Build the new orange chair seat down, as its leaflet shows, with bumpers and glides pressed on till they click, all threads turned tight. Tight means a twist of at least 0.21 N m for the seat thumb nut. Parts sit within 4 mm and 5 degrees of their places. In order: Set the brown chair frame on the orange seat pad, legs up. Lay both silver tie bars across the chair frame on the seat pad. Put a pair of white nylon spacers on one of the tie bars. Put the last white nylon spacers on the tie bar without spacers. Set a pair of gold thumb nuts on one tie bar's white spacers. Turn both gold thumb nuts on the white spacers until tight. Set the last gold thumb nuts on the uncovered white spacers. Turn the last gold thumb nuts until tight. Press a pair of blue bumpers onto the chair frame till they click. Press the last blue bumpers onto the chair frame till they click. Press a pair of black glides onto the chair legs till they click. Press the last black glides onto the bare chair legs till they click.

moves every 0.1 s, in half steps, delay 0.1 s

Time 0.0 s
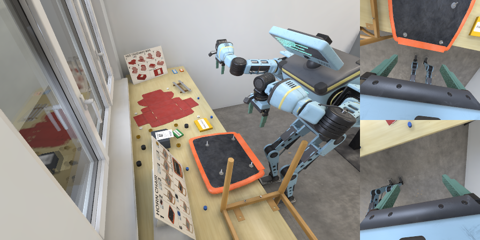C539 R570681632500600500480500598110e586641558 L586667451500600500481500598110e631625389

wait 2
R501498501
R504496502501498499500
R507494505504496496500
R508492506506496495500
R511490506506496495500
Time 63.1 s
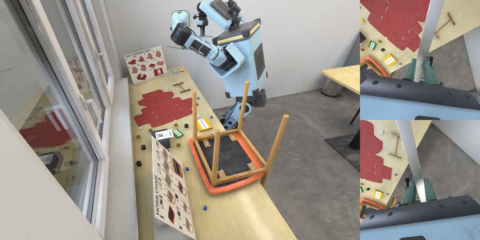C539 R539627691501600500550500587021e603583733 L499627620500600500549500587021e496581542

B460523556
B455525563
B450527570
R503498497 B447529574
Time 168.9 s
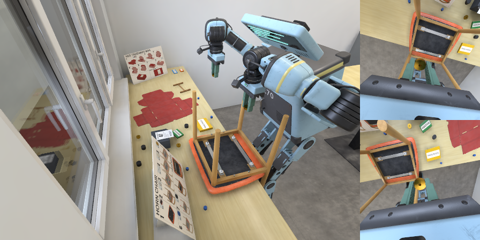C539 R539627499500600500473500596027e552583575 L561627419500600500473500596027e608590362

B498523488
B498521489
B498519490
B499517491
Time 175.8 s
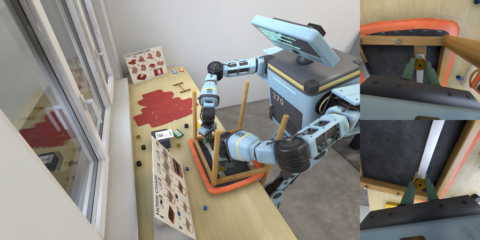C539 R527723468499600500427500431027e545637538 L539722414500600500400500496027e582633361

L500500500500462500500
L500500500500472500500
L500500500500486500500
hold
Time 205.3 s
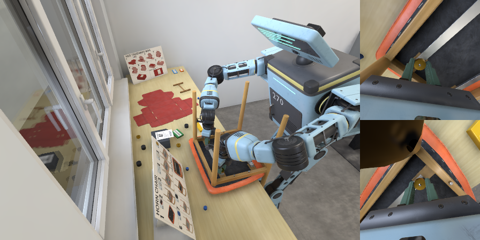C539 R527725468500600500535500594027e546644539 L539725415500600500572500570028e581633362

R500498503499602501500 L500500497500604500500
R500498503501582501500 L500500497500582500500
R500498503501558501500 L500500497500558500500
R500498503501532501500 L500500497500530500500
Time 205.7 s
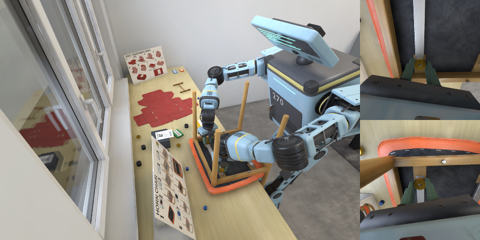C539 R527725468500600500593500537027e547646539 L539725415500600500600500493028e581633362

L500500497500510500500
hold
hold
R500498503501484501511 L500500497499484499510e497494505
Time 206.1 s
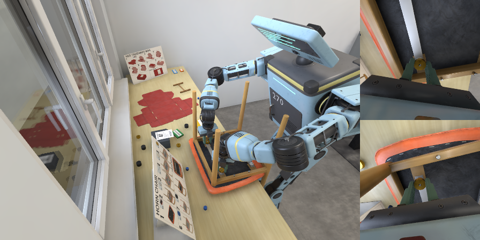C539 R527725468500600500597500523027e547647540 L539725415500600500598500479028e581633362

R500498503501464501500 L500500497499464499500
R499498501500438500500e496486498 L500498500500440500500
R500502500500418500500 L500500500500418500500
R500500497500402500500 L500500500499402501500e500500500
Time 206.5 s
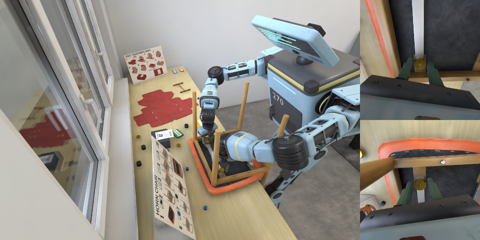C539 R527725469499600500592500540038e547646540 L539724414501600500600499497038e581632362

R501500499500394500500 L500500500499394501500
R500498500500392500500e496486496 L499500501500392500500e499498501
R501500501501392499500 L500502500499390499500
R500500500501390499500 L500498500499390499500
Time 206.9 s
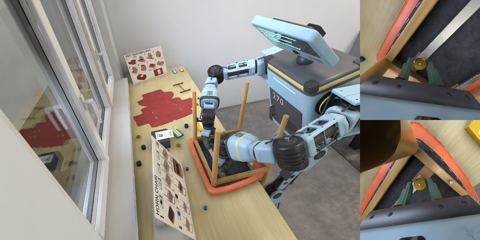C539 R527725468499600500531500595038e546643539 L539725414500600500568500573038e581633362

R500500500500390500500e499490496 L500498500500390500500e501500499
R500500500500390500500 L500500500500390500500
R500498500501390499500 L501500501499390501500
R500502500501390499500e498492494 L503502500499390499500e500502500
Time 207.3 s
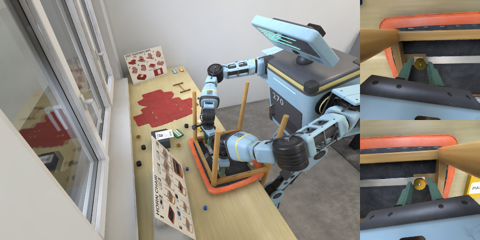C539 R527725468499600500450500587038e546641538 L539724414501600500492500600038e582633362

R499500499500392500500 L499498499500392500500
R500498500500392500500 L497498500499394501500e500498500
R500500500500398500500 L500502500499398501500
R500500500500418500500 L500500500500416500500
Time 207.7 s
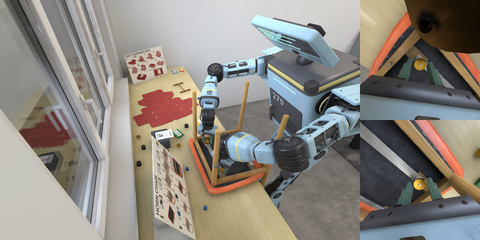C539 R527725468500600500403500523038e545640538 L539725414501600500422500562038e582633361

R500500500501442499500e498492494 L500500500500442500500e500500500
R500500500500468500500 L500500500500470500500
L500500500500490500500
hold
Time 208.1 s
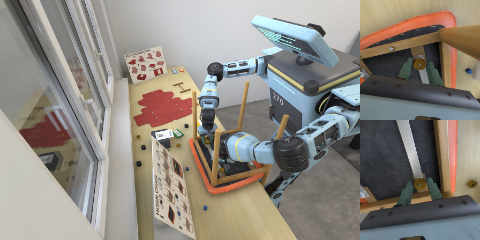C539 R527725468500600500403500477038e545639537 L539725414500600500402500521038e582634361

hold
R500498500500516500483 L500498500500516500483
R500500500500534500500 L500500500500534500500
R500500500500560500500 L500500500500560500500
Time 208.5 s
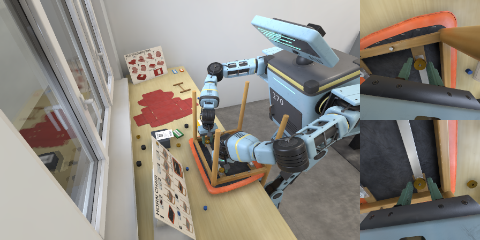C539 R527725468499600500402499481035e545639538 L539725414500600500403500524038e582634361

R500500500500582500500e501504499 L500500500500582500500e499496501
R500500500500596500500 L501500499500596500500
R500500500500606500492 L501500499501606499500e499494501
R497500500500610500500 L501500499501610499493
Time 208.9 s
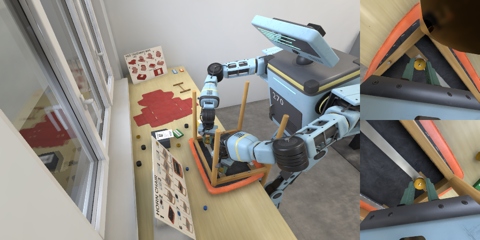C539 R527725468500600500407500537028e545640538 L539724415500600500432500573027e582633361

R497500500500610500500e500504500 L501500499500610500500
R497500500500610503500 L501500499500610500504
R499500501501610501500 L501500499501610499500e500496500
R499500501500610500500 L501500499501608499500
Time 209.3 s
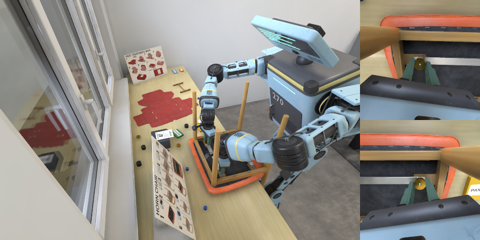C539 R527725468500600500464500593027e546642538 L539724415500600500508500600027e581633362

R499500501500610500500e503506503 L501500499501608499500e501496499
R499500501500610500504 L501500499501610499500
R499500501500610503500 L501500499501610499500e501496499
R499500501500608503500 L500500497501608499500
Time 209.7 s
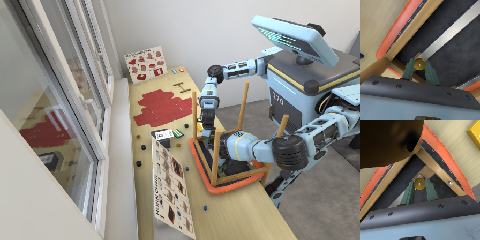C539 R527725468500600500545500589027e546644539 L539725415500600499578500562027e581633362

R499500501499602501500e501508504 L500500497501602499500
R500500503499584501500 L500500497501582499500
R500500503500560500500 L500500497501558499500
R500500503501532501500 L500500497500532500500e499494501
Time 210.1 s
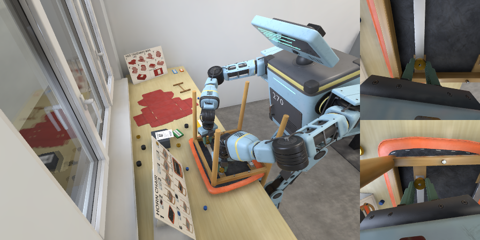C539 R527725468500600500590500543027e547646539 L539725415500600500600500500027e581633362

hold
hold
L500500497499486499511
L500500497499468499500
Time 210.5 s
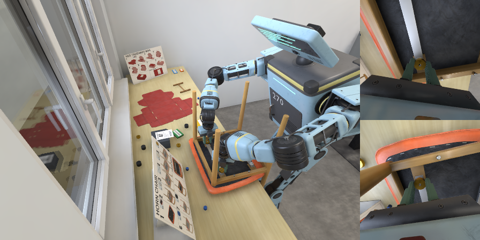C539 R527725468500600500597500524027e547647540 L539725415500600500598500479027e581632362

L500500497500446500500
L500500500499428501500
L501500501499416499500e500498503
L500500503500410500500
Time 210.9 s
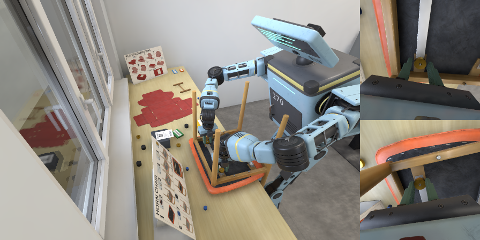C539 R527725468500600500597500524027e547647540 L539725414500600500599500517038e581633361

L499498501499406501500
L503502500499406499500e499500501
L500500500500406500500
L499498501500406500500
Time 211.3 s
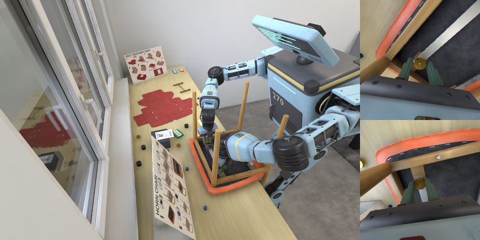C539 R527725468500600500597500524027e547647540 L540725414501600500565500576038e581633362

L500500500500406500500e500500500
L500500500499406501500
L500498500497406500500
L500500500499412499500e500502500
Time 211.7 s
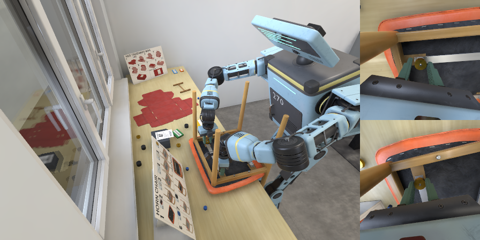C539 R527725468500600500597500524027e547647540 L539724414500600500499500600038e582633362

L499500501500430500500
L499500501500450500500
L500500500500472500500
hold
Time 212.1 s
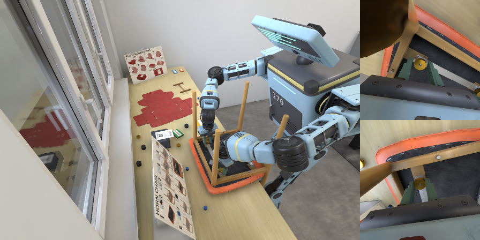C539 R527725468500600500597500524027e547647540 L539725415501600500448500586038e582634362

hold
L501500501500514500483
L500500500500528500500
L500500500500548500500e499494501
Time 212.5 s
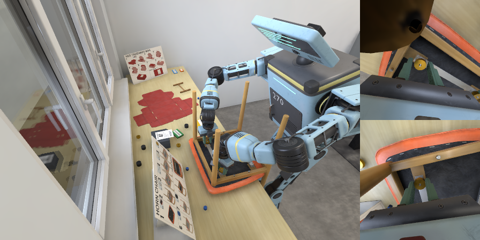C539 R527725468500600500597501524027e547647540 L539725414501600500448500585031e582634361

L501500499500564500500
L501500499500576500500
L501500499500580500492e500496500
L501500499500566500500
